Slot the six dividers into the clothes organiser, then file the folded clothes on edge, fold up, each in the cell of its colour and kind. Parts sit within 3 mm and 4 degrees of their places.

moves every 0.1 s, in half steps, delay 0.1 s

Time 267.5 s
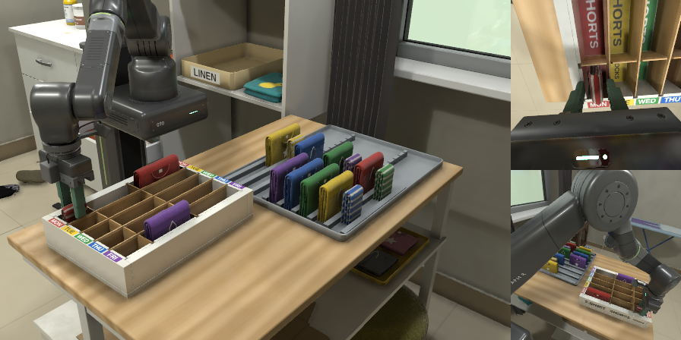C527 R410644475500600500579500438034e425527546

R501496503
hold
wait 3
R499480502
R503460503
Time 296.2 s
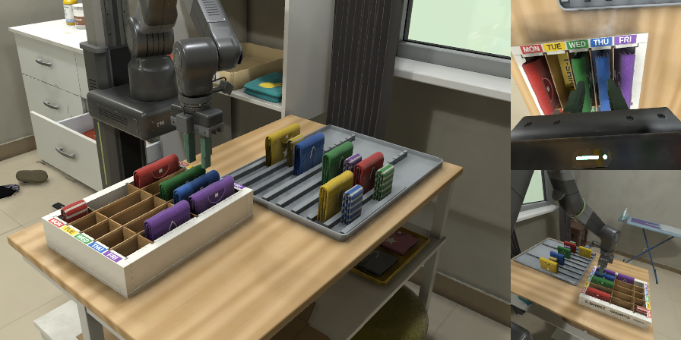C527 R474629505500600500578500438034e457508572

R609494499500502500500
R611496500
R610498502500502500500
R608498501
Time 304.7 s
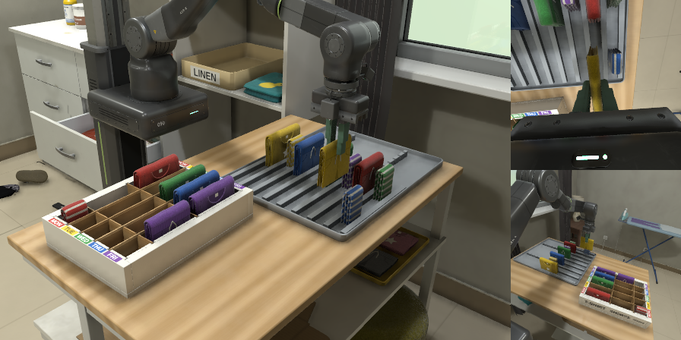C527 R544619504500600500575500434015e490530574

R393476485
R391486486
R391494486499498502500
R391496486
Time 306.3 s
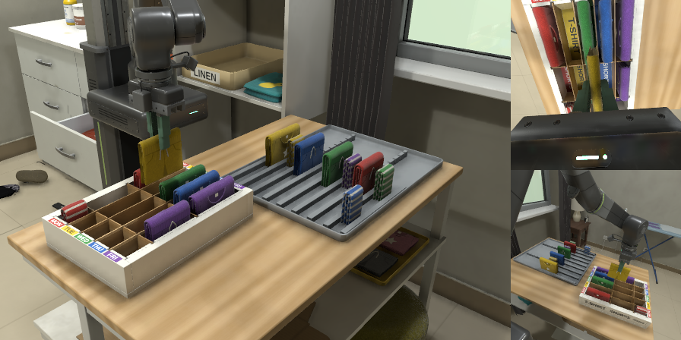C527 R451613489501600500578499438015e444506568

R423510491
R450514496
R477508499
hold
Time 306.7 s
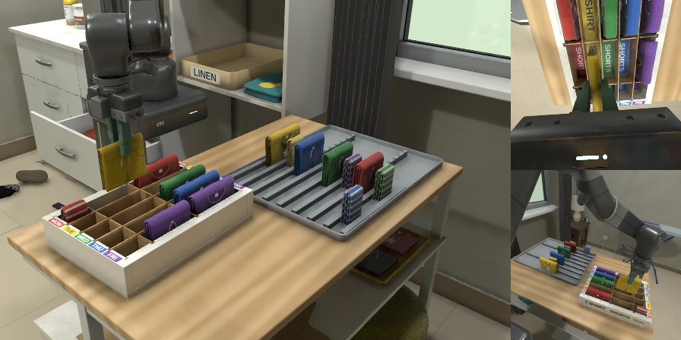C527 R434616486501600500578499438015e436508565

R501498503
hold
hold
hold
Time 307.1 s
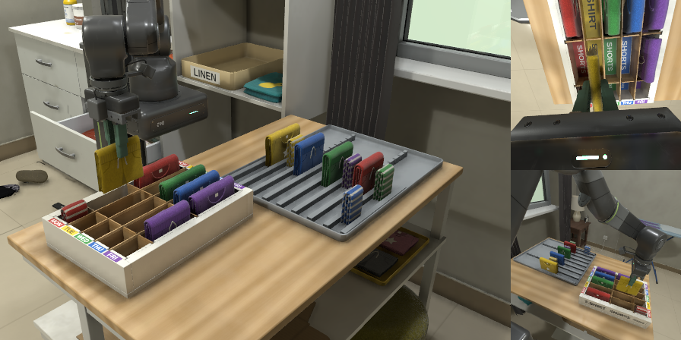C527 R433616486500600500578500438015e436508565

R501516503
R501538503
R501564503
R499578502
R499584502
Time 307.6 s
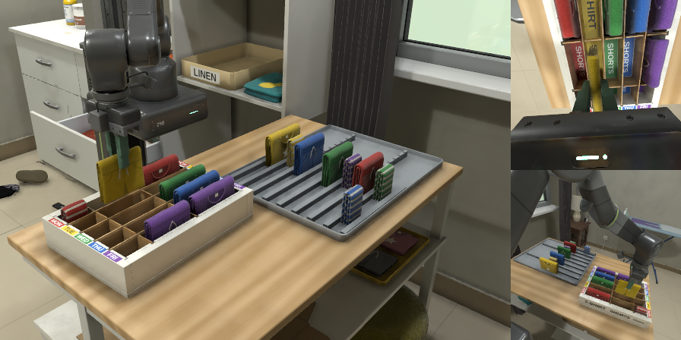C527 R433624486500600500578500438015e436511561

R499576502
R501554503
R500532504500500500519
R500514504
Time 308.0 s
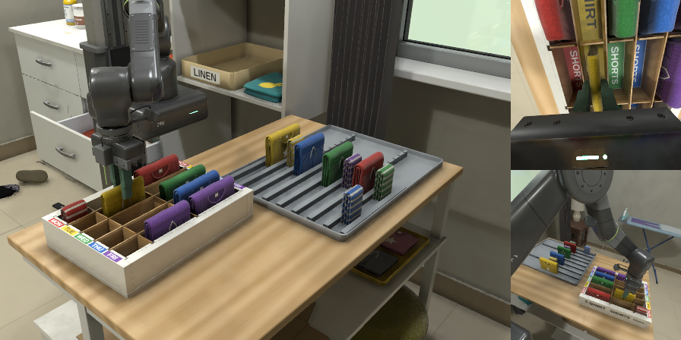C527 R433641486500600500578500438015e438519554

hold
hold
hold
R499498502
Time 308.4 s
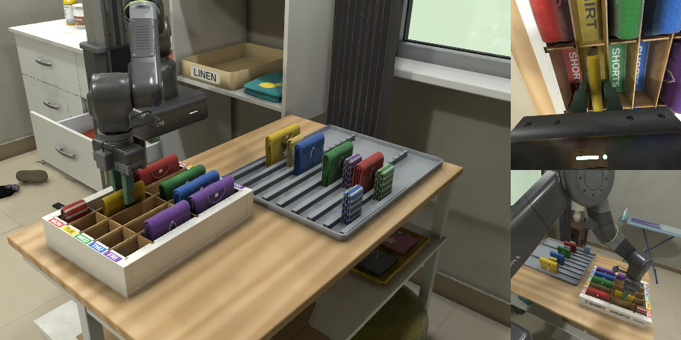C527 R433643486500600500578500438034e438520553

R499498502
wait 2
R501478503
R506456502
R531440504
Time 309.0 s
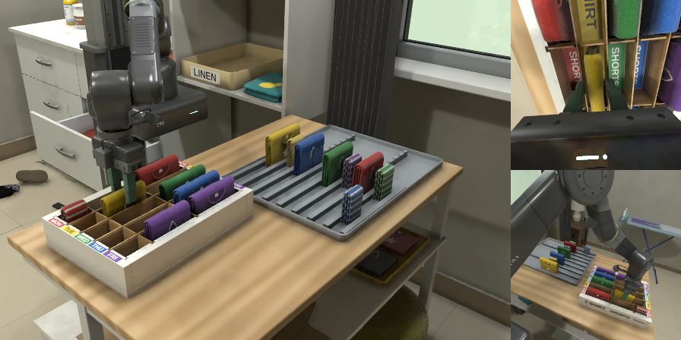C527 R433640486500600500578500438034e438519554

R560438508
R587452509
R602474511
R609488510500502500500
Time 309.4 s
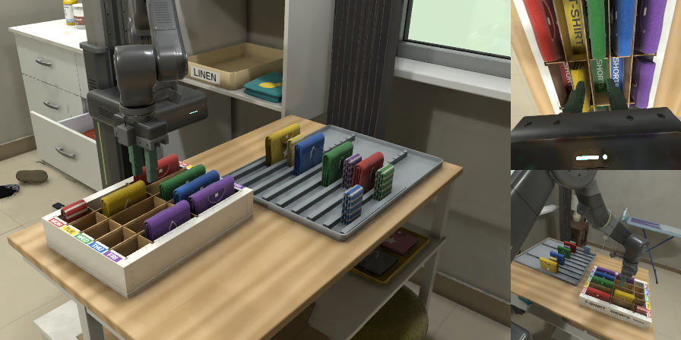C527 R448629487500600500578500438034e443513560

R610494512
R610496512
R610496512
R611498511500502500500
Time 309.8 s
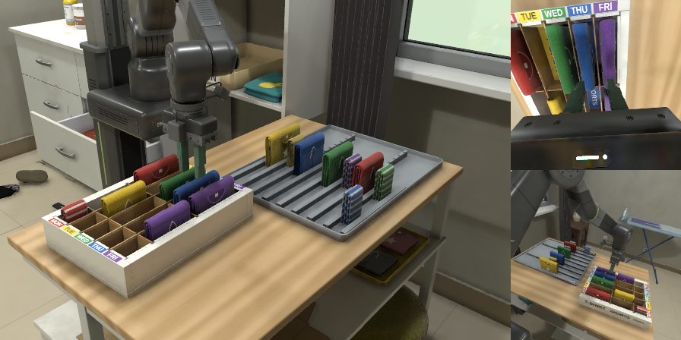C527 R472628490500600500578500437034e455515563

R611500511
R610498512
R610498512499502497500
R610498512
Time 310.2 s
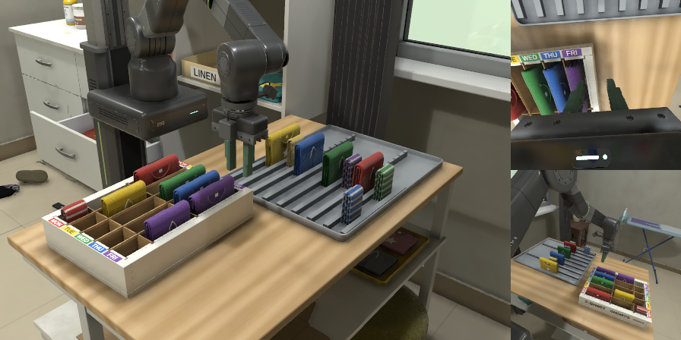C527 R497628492499600500577501436034e467519565

R611500511500502500500
R611498511
R608498512
R608498512
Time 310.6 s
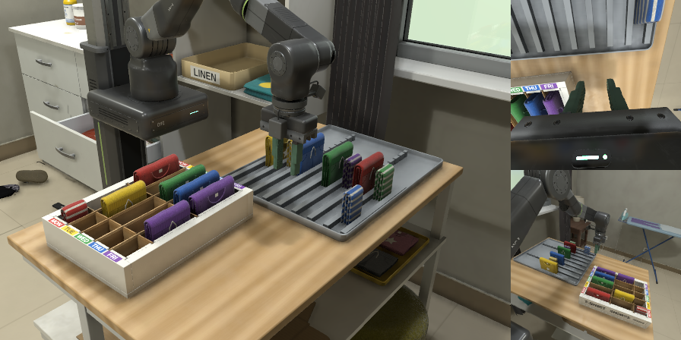C527 R521628494499600500576501435034e480527567

R609500510
R609502510499502497500
R602502511
R579502510
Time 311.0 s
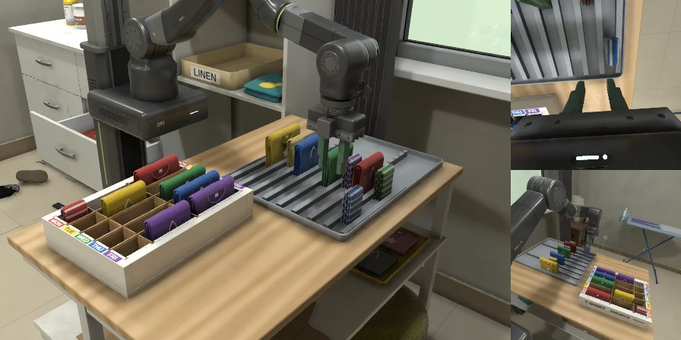C527 R545628496500600500576500435034e492539568

R554504506500500500500
R525502502
hold
R497498501
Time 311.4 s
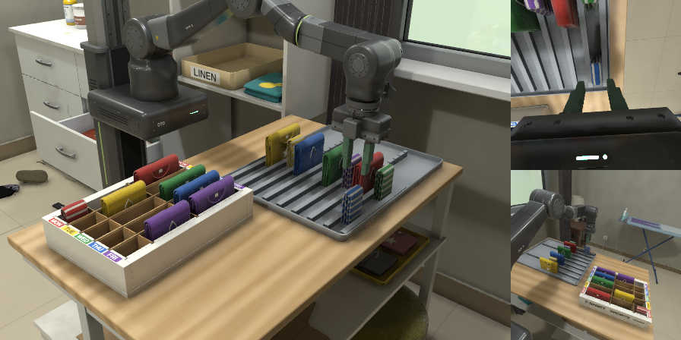C527 R555629497499600500576500435034e499550568

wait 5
R497498501
hold
hold
hold
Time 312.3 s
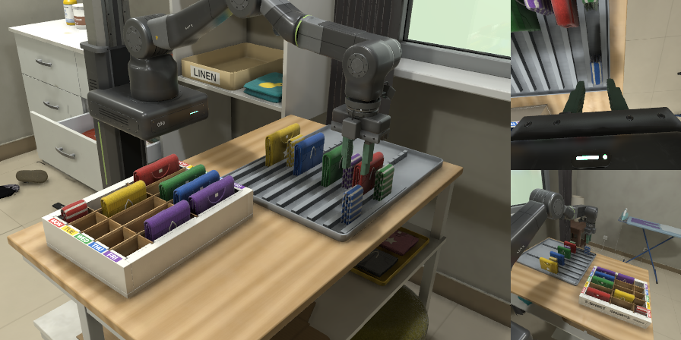C527 R555629497500600500576500435034e499549568

R500518500
R500538500
R500558500
R500564500
R499554502
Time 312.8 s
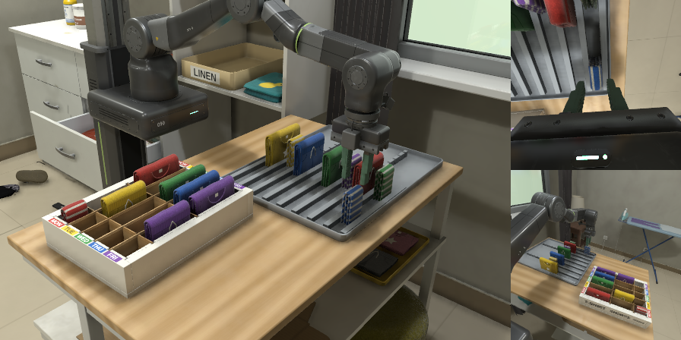C527 R556637497500600500576500435034e500553567

R499532502
R497514501
R497502501
hold
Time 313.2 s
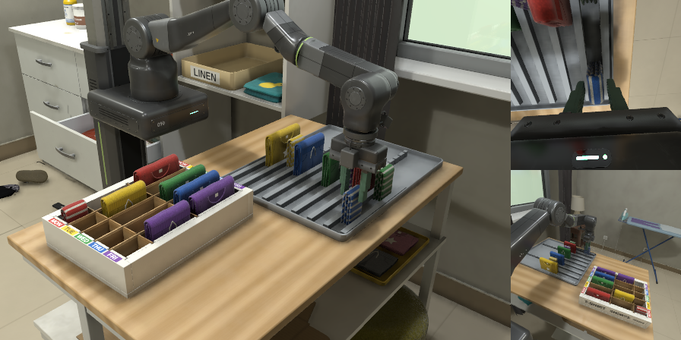C527 R556646497500600500576500435034e501558566

R499496502500500500481
R499498502
hold
hold
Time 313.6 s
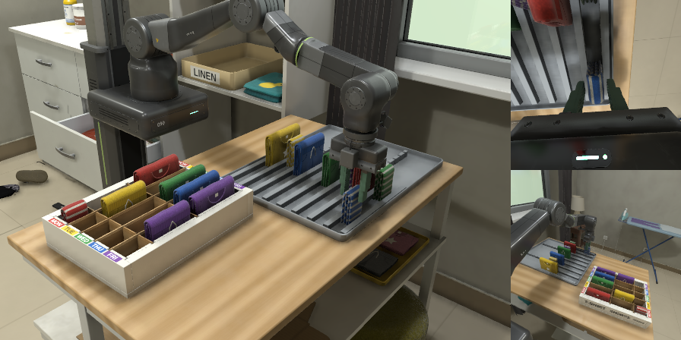C527 R555645497500600500576500435033e501558566

hold
hold
hold
hold
R499478502
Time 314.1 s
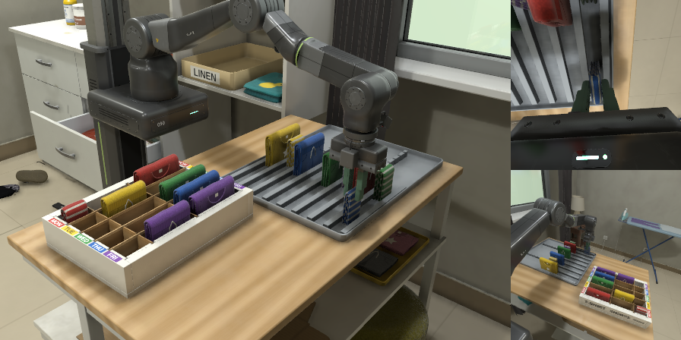C527 R555645497500600500576500435017e501558566

R499456502
R499424502
R496406500
R485396496
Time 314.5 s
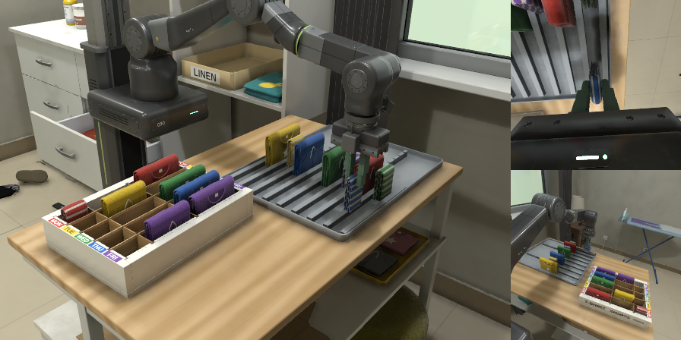C527 R556634497500600500576500435017e500553567

R466406492
R438430482
R411458473
R398476465
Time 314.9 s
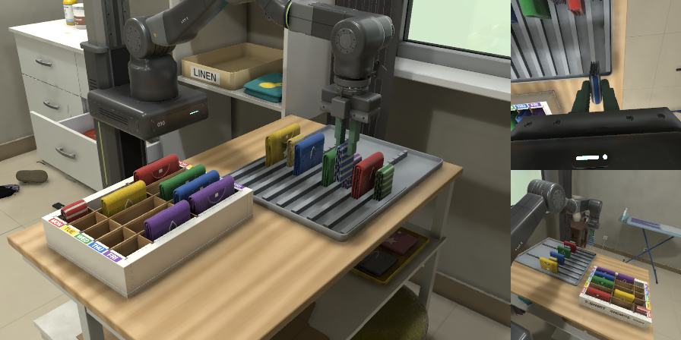C527 R546616494500600500576500435017e494542568

R397486467500498500500
R397494467
R397496467
R397498467
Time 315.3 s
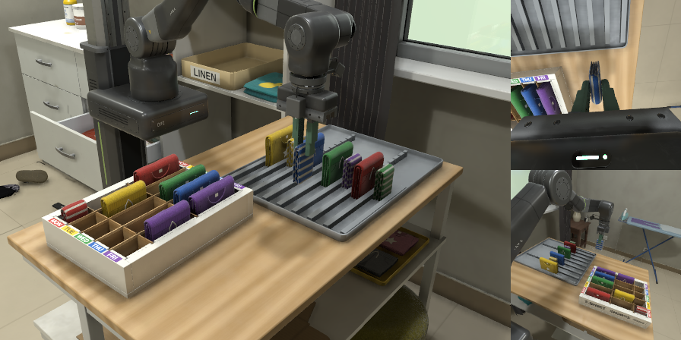C527 R523614486500600500576500435017e482531565

R397498467500498500500
R397498467
R397498467
R397498467499498502500
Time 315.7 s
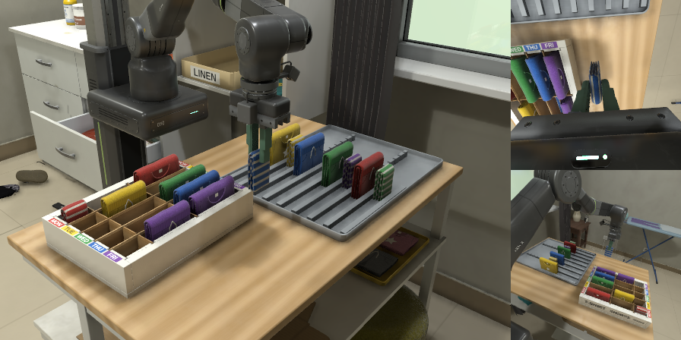C527 R501614477500600500577500436017e471526560

R396498468
R397498467
R397498467
R397498467500498500500
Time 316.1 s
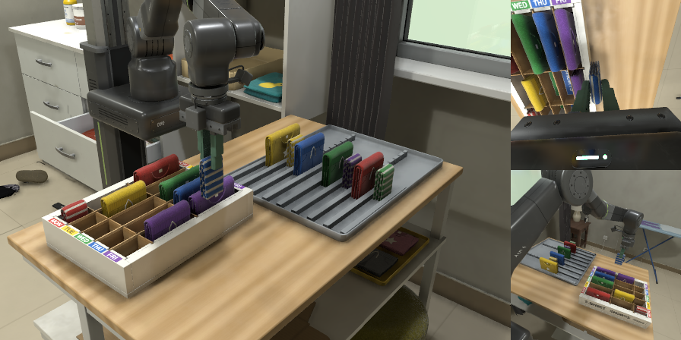C527 R478614469500600500577500437017e460525556

R399498467
R399498467
R399500467
R399504467
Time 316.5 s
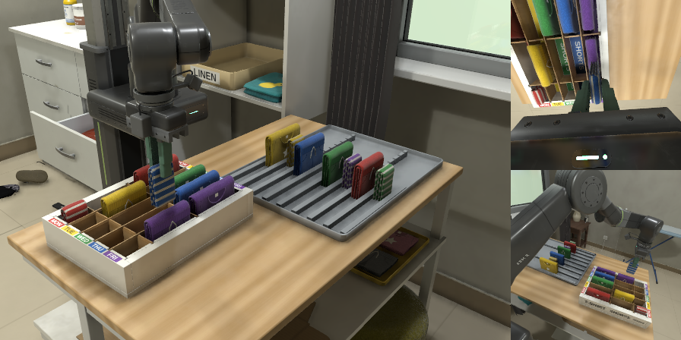C527 R456614461500600500578500437017e449527550

R403508472500498500500
R429510478
R455512487
R480508496
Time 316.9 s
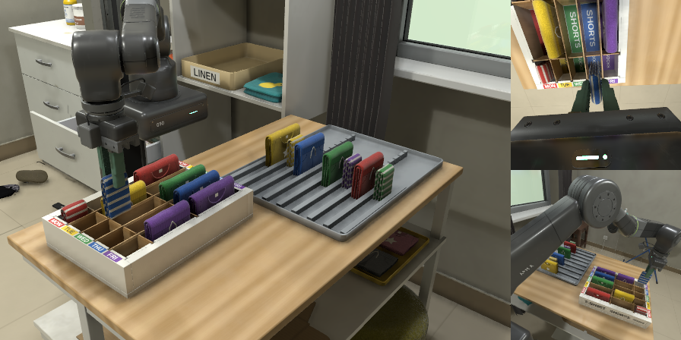C527 R438616455501600501579500438017e439532545

hold
R499498502
hold
hold
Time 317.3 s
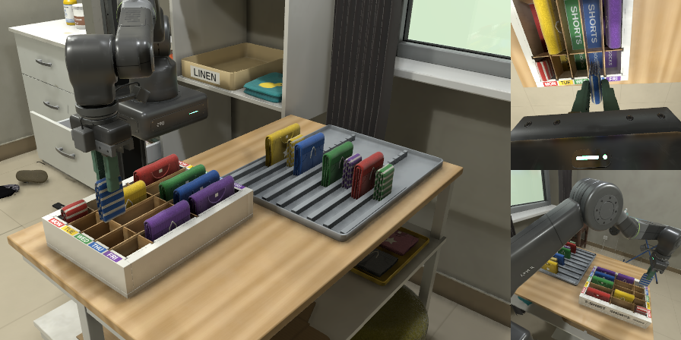C527 R436617454500600500579500438017e438533544

hold
R500496504
R502496505
hold
hold
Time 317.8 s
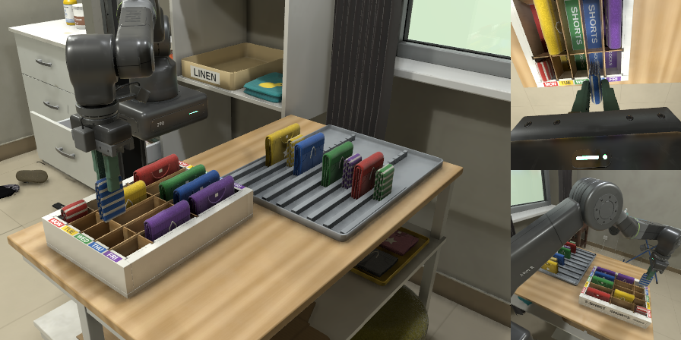C527 R436617455500600500579500438017e438533544

hold
R499516502
R499538502
R499562502
R499578502
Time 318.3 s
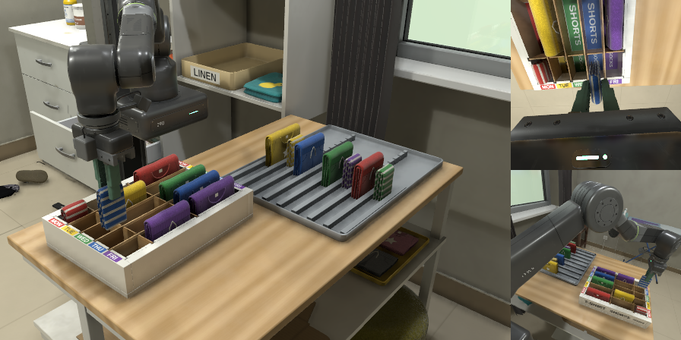C527 R436623454500600500579500438017e438534543

R500582504
R500576504
R501554503
R499534502497500501516
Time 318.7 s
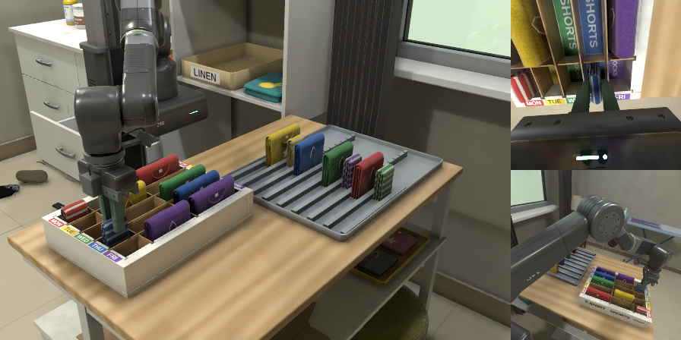C527 R436639455500600501579500438017e439541539

R499514502
R500502504500500500500
hold
R499498502
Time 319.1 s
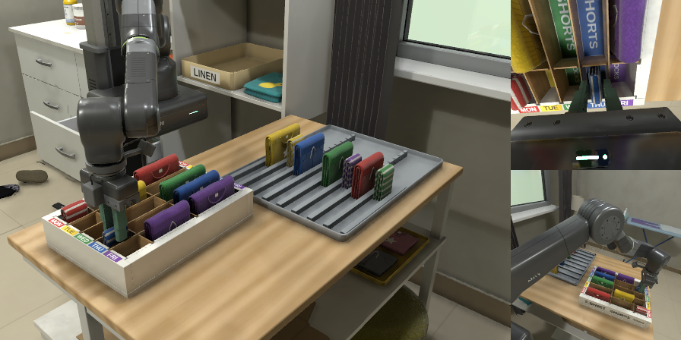C527 R436644455500600500579500438033e439544538

hold
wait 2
R501476503
R502454505
R516436524
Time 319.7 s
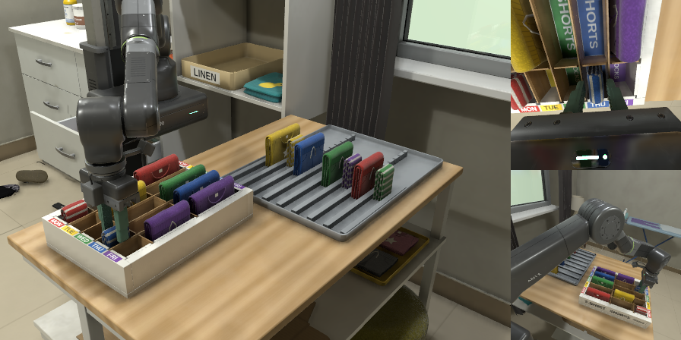C527 R436642454500600500579500438033e439543538

R532434546
R548448571
R559470586
R564484590500502500500
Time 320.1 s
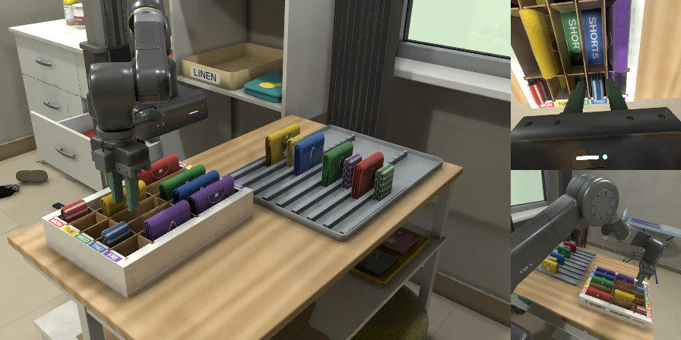C527 R443630464500600500579500438033e442529547

R565492593
R565496593
R565498593
R565498593
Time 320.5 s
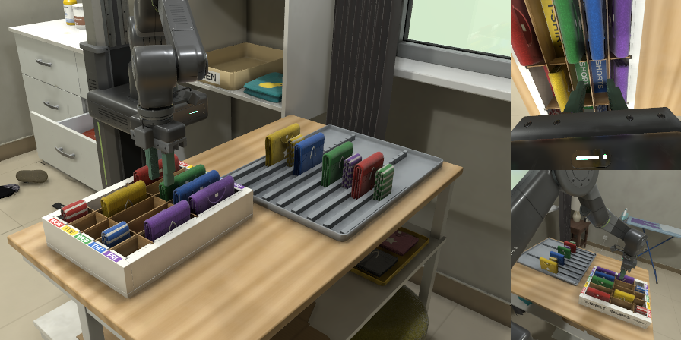C527 R457628483500600499578500438033e449516559

R565498593501502498500
R565498593
R563498592502502501500
R565498593
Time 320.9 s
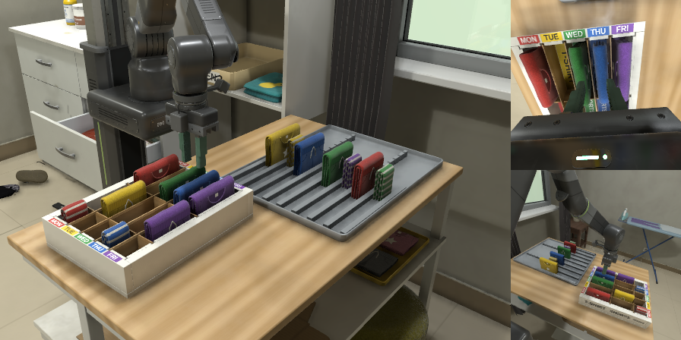C527 R471628503500600499577499437033e455508571

R565498593500502500500
R565498593
R563498592
R563498592
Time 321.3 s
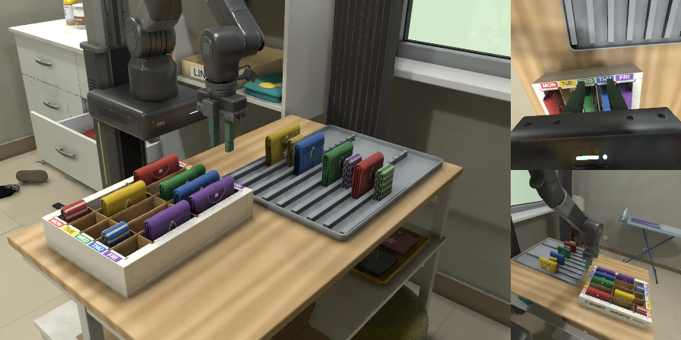C527 R485628524499600499577500436033e461502583

R563498592501502498500
R565498593
R565500593
R565500591
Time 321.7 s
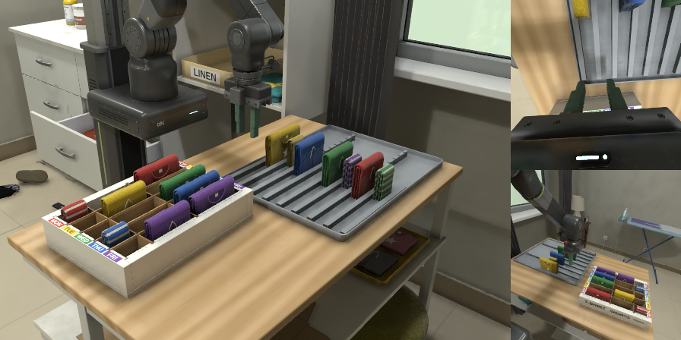C527 R499628544500600499576500435033e467499595

R564500590
R562500590
R559500586
R545504567
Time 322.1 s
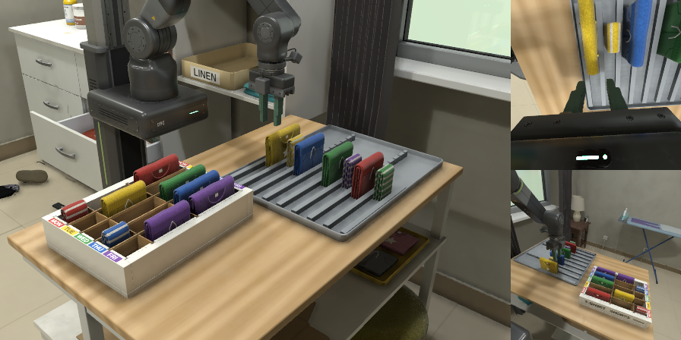C527 R513628564500600499576500435033e473497606

R530506546501502498500
R514502523
R501500507502500501500
hold
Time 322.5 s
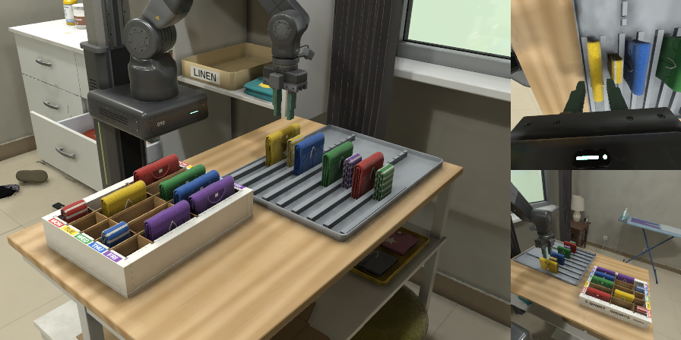C527 R520629575500600499575499434033e476498612

R498498499
R500500500
R498516499
R499534497
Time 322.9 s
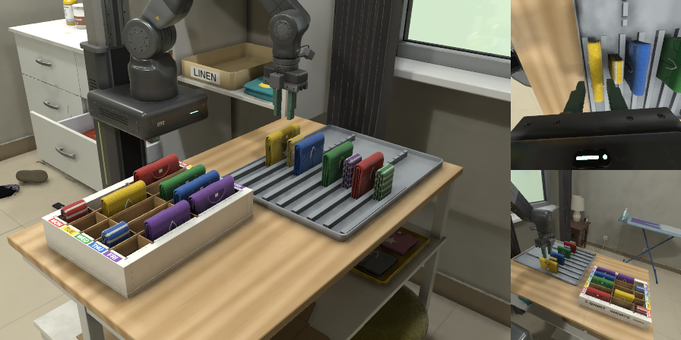C527 R520629574500600500576500435033e476498612

R499552497
R498560499
R497550501
R499530502
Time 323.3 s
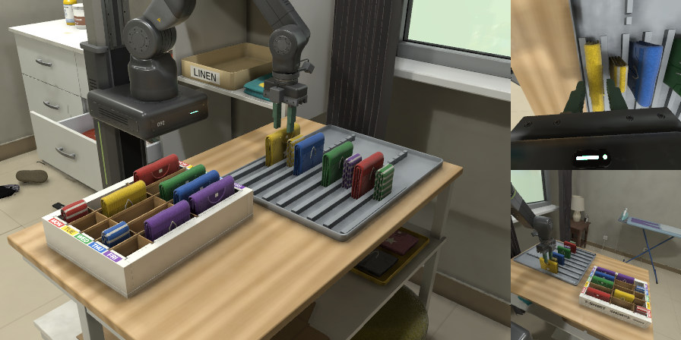C527 R520640574499600500576501435033e483504608

R499514502
hold
hold
R498498499500500500478
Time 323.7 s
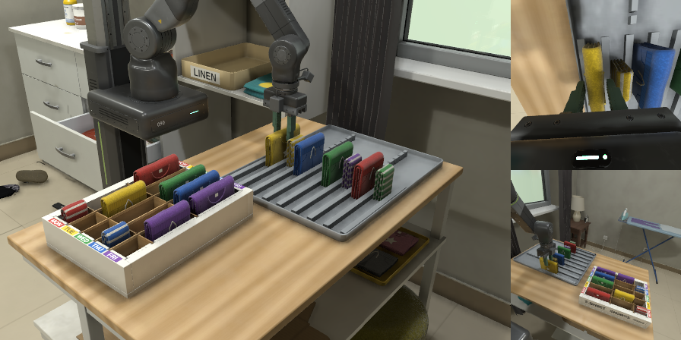C527 R520644574499600500576500435033e486506607

hold
hold
hold
hold
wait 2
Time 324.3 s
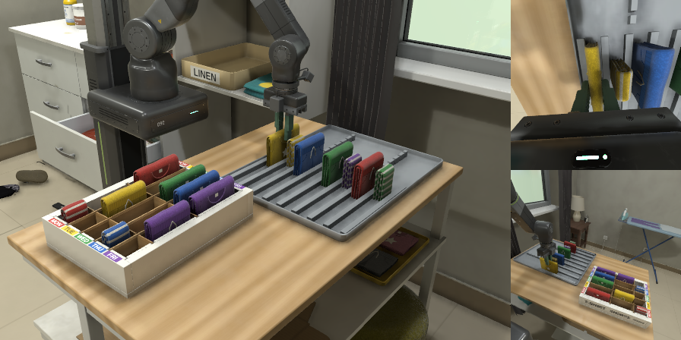C527 R520644574499600500576500435017e486506607

hold
R497498501498500499495
R497496501
R497480501
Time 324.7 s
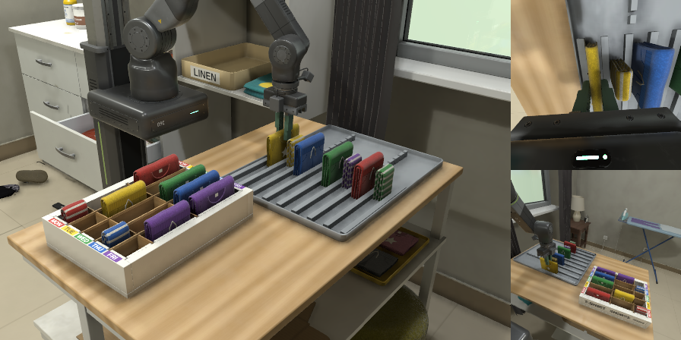C527 R520644574500600500576500435016e486506607

R498456499
R498426499
R496404498
R488398493
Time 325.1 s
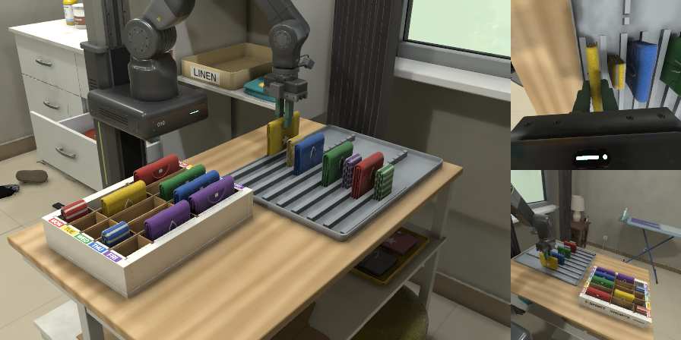C527 R520632574500600499576500435015e480501610

R475404478
R451430457
R431458438502498501500
R420478429
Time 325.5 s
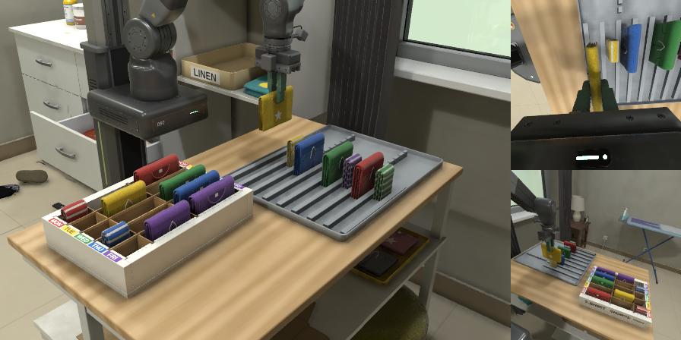C527 R513615567500600500576500435015e465492613

R418488428
R418494428
R418496428498498499500
R418498428
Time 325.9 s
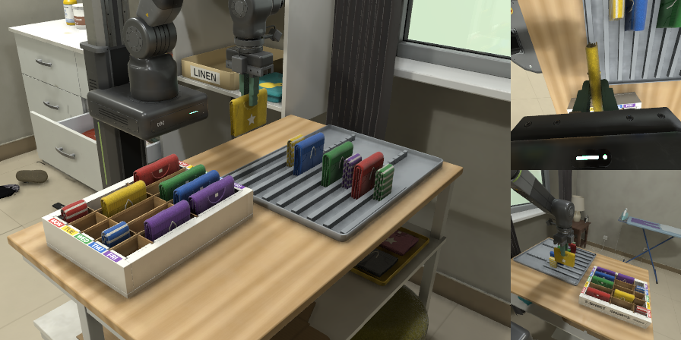C527 R498612553500600501576500435015e457491607

R418500428499498502500
R419500426499498502500
R419500426
R418500428499498502500
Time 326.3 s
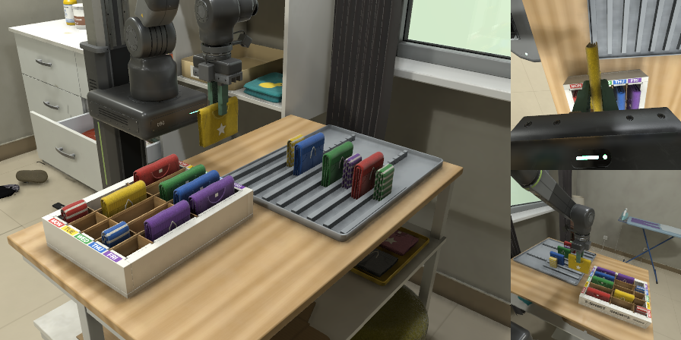C527 R478612534500600500577500437015e451491599

R418502428
R420504429
R424508433498498499500
R442512451
